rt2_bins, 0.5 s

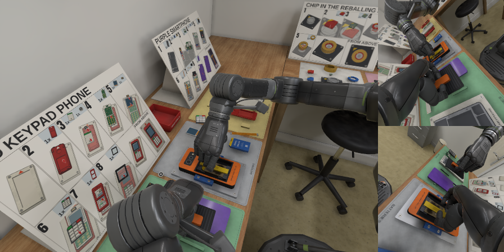R 484 -17 863, 0 0 -100, 1 100 0, 9, tips 17 30 106, 18 64 108, 6 43 74, -10 40 66, -21 39 60. L 479 172 893, 0 -1 -100, 1 100 -1, 7, tips 19 -30 107, 18 -61 108, 6 -45 64, -10 -42 58, -21 -41 52. Base. Camera 391 369 1358, 30 -68 -67, -92 -40 -1

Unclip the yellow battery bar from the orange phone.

0 128 127 115 126 129 128 230 128 128 128 128 128 128 128 128 128 128 128 128 128 128 128 128 128 128 128 128 128 255 127 129 128 128 128 128 128 128 129 128 128 128 128 128 129 128 128 128
